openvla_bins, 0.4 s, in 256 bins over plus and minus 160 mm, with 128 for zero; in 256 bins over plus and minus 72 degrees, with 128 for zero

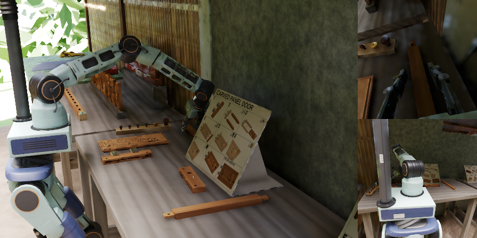R 55 34 2329, -18 54 82, 95 -13 30, 57. Base. Camera 686, -5 -96 -26

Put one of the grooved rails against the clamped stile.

128 131 130 128 128 128 104 128 128 128
